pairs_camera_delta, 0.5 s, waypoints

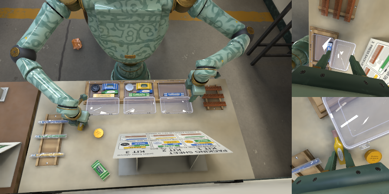R -324 128 893, -6 45 89, 99 17 -2, 24. L 216 -16 863, -7 45 89, 5 89 -45, 60. Base. Camera 883, 6 -45 -89

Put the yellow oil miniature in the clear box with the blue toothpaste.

R: position x=-7 y=-3 z=-8 rotation rx=-0.1 ry=+0.1 rz=+0.0 grip=-10
